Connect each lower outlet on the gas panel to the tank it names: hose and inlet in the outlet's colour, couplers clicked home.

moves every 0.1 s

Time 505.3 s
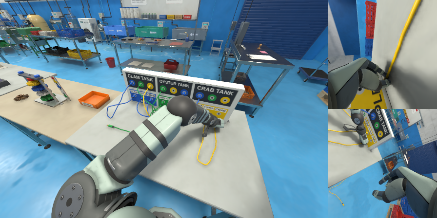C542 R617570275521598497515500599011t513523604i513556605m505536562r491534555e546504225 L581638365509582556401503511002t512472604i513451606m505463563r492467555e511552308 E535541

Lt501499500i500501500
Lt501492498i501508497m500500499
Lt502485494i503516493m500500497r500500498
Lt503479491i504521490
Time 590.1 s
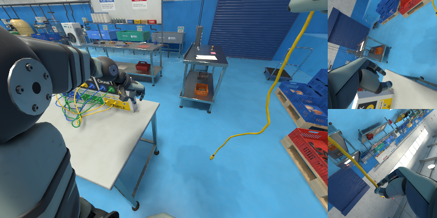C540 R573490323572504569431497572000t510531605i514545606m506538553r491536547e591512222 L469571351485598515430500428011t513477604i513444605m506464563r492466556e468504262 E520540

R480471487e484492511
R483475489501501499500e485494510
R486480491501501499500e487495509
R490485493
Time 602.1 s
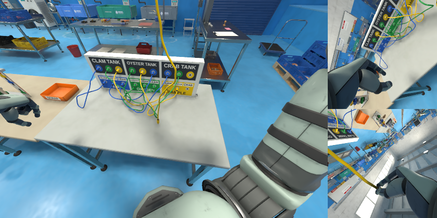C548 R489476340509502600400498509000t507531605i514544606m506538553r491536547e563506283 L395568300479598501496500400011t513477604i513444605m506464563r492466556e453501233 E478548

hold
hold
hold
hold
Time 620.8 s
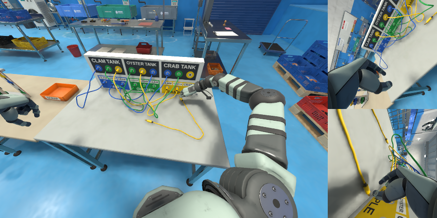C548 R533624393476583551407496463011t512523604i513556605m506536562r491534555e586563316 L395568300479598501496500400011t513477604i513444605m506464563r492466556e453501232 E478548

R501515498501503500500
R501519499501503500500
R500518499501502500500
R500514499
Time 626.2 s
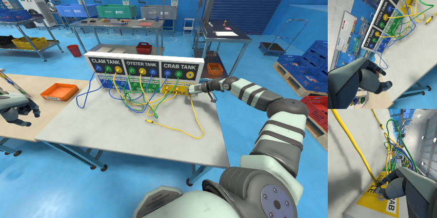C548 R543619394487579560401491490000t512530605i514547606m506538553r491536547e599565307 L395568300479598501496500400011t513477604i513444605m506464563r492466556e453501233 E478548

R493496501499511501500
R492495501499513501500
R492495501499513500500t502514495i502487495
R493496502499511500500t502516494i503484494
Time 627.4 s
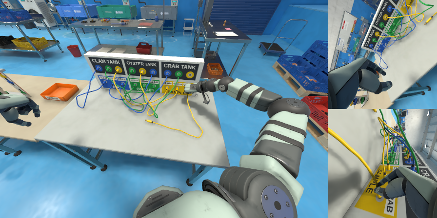C548 R539617395502580561402491515000t513531605i514546606m506538552r491536547e599565307 L395568300479598501496500400011t513477604i513444605m506464563r492466556e453501233 E478548

R501500503507501499500
R501500505508501499500
R501499506508501499500
R502499507506501499500
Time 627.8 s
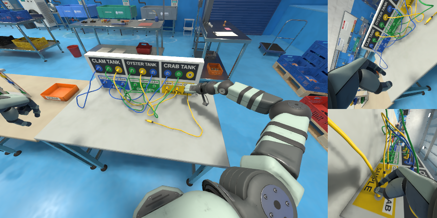C548 R539617397504573568402491515000t513531605i514546606m506538552r491536547e600566306 L395568300479598501496500400011t513477604i513444605m506464563r492466556e453501233 E478548

R502500506503500499500
R503498507
hold
hold
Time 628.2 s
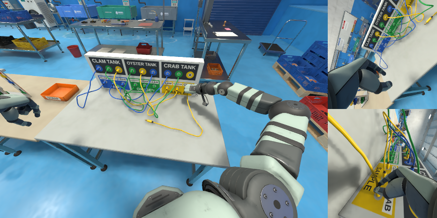C548 R539617397504572569401491514000t514531605i515546606m506538552r491536547e600566307 L395568300479598501496501400011t513477604i513444605m506464563r492466556e453501234 E478548

hold
R503499508t502530485i505471484
R504499510t502531484i505470482
R505499511502501500500t502532484
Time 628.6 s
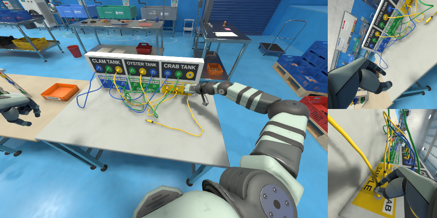C548 R540618398503572569401491514000t515531605i515546606m506538552r491536547e600566308 L395568301479598501496501400011t513477604i513444605m506464563r492466556e453501234 E478548

R506498513
R507499514
R508499515
hold
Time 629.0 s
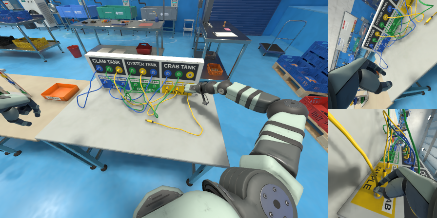C548 R540617400503572569401491514000t515531605i515546606m506538552r491536547e599566309 L395568301479598501496501400011t513477604i513444605m506464563r492466556e453501235 E478548

R507500512
hold
hold
R503500505t502529486i504473485m500500501
R501499500t500515493i502487493m500499504r500499503
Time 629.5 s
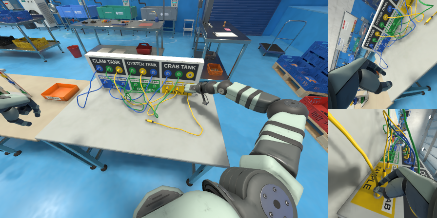C548 R540617399504572570401491514000t514530605i515546606m506538553r491536547e600566308 L395568301479598501496501400011t513477604i513444605m506464563r492466556e453501234 E478548

R500500499t498499499i499504499m500498507r501498506
Rt498493500i497510500m500500505r500499505
Rt497491500i495510500m499500505r500500505
R500498499t498492500i497509500m499500504r500500503
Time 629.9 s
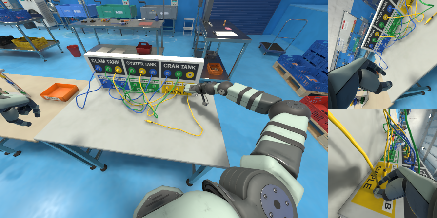C548 R540617398504571570402491515007t513525605i513554605m505537559r491534553e600566306 L395568300479598501496500400011t513477604i513444605m506464563r492466556e453501233 E478548

R500496498t499496500i499503500
R500492498500499500500t501500500i500499500
R500485499499497500500t500501500r500500501
R500476499498495500500i500499500
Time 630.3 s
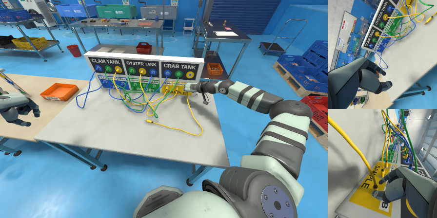C548 R540614398503572570401491513011t513522604i513556605m505536562r492534555e600565306 L395568300479598501496500400011t513477604i513444605m506464563r492466556e453501233 E478548

R500465499497492500500t500501500
R500456498497489499500
R498451495496486499500
R495449490494484499500
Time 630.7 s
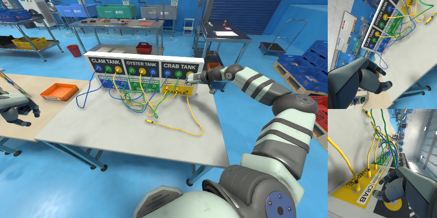C548 R539598397493575566400492498010t513523604i513556605m505536562r492534556e598558307 L395568300479598501496500400011t513477604i513444605m506464563r492466556e453501233 E478548

R491453483494483499500e484478508
R487462476494483498500
R482474468494483498500
R478483463495483498500
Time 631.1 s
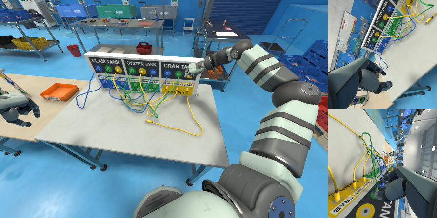C548 R534581387479581555404492474010t513523604i513556605m505536562r492534556e593549308 L395568300479598501496500400011t513477604i513444605m506464563r492466556e453501233 E478548

R476495459495484497500
R475502456495484497500
R475509456495484497500
R475514457495483497500
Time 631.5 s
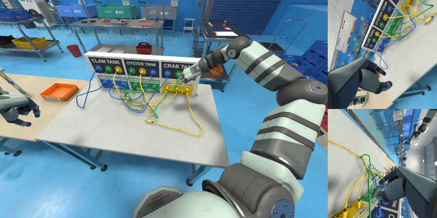C548 R524582369471585543412494452010t513523604i513556605m505536562r492534556e593547307 L395568300479598501496500400011t513477604i513444605m506464563r492466556e453501233 E478548

R475519458495483496500
R476524459495483496500
R477527461495483496500
R478531464496483496500
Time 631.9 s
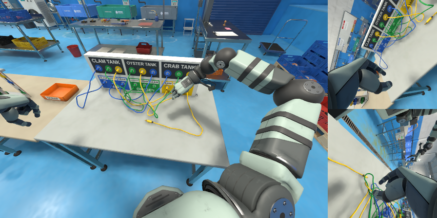C548 R514592352467590529426495432010t513523604i513556605m505536562r492534556e592548309 L395568300479598501496500400011t513477604i513444605m506464563r492466556e453501233 E478548

R480534468497483496500e486506513
R484536472497484495500e484508515
R488537479497485495500e481505515
R491538485497486496500
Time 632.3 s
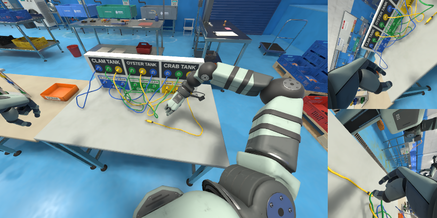C548 R507608340468593517444496417010t513523604i513556605m505536562r492534556e585550314 L395568300479598501496500400011t513477604i513444605m506464563r492466556e453501233 E478548

R495536492498488497500
R498532497499491497500
R499526498499493498500
R499520498500495499500
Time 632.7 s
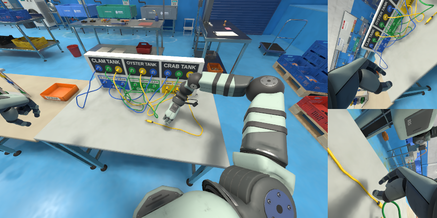C548 R505622338470595510457496410010t513523604i513556605m505536562r492534556e578552319 L395568300479598501496500400011t513477604i513444605m506464563r492466556e453501233 E478548

R500513499500498499500
R500506499e495498502
R500502499
hold
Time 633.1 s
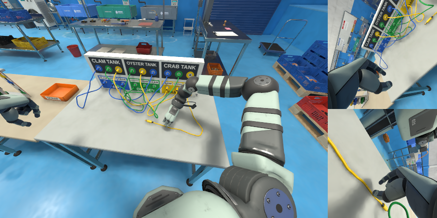C548 R505626338470595509459496409010t513523604i513556605m505536562r492534556e576552320 L395568300479598501496500400011t513477604i513444605m506464563r492466556e453501233 E478548

hold
hold
R500502500
R500506500
R500511500e495499502
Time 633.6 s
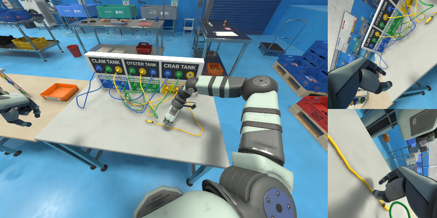C548 R505627338470595510459496409010t513523604i513556605m505536562r492534556e575553320 L395568300479598501496500400011t513477604i513444605m506464563r492466556e453501233 E478548

R501513500e493498502
R500512500e494499502
R500510500e495501502
R500506500e495501502
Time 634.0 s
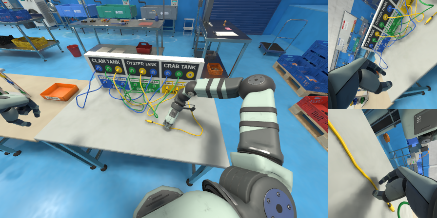C548 R505632339470595509459496409010t513523604i513556605m505536562r492534556e573552321 L395568300479598501496500400011t513477604i513444605m506464563r492466556e453501233 E478548

R500503499e497499501
hold
hold
hold
Rt500503500i500496500
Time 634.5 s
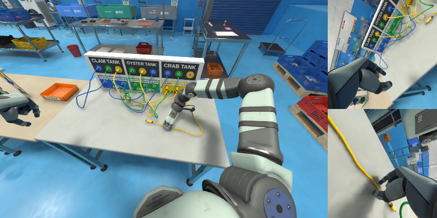C548 R505633339470595510459496409010t513523604i513556605m505536562r492534556e573552321 L395568300479598501496500400011t513477604i513444605m506464563r492466556e453501233 E478548

R500500499t500505500i500495500
Ri501494500
Rt500504500i501494500
R500499499t500504500i501494500
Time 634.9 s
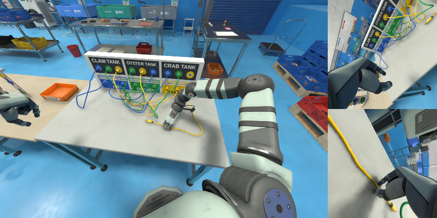C548 R505634339470595510459496409003t513528604i513550606m505536562r492534556e573552321 L395568300479598501496500400011t513477604i513444605m506464563r492466556e453501233 E478548

Rt500504500i500494500
Rt500504500i501494499
Rt500505500i501494499
Rt500505500i501494498
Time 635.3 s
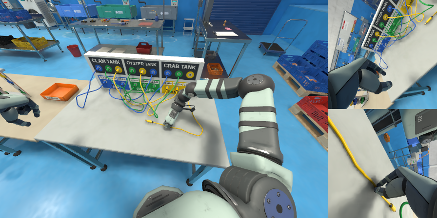C548 R505633339470595510459496409000t513532605i514545606m505536562r492534556e573552321 L395568300479598501496500400011t513477604i513444605m506464563r492466556e453501233 E478548

Rt500505500
Rt500506499i501494498
Rt499508499i500499500
Rt500507497i501495498r500500499
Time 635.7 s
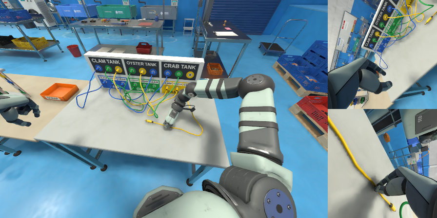C548 R506633339470595510459496409000t513534606i514544606m505536562r492534556e573552321 L395568300479598501496500400011t513477604i513444605m506464563r492466556e453501233 E478548

Rt501512495i502489496m501500498r500500498
R499500498t501518494i503483493m501500497r500500497
R500499496
R500499493500499500500m500500497r500500498
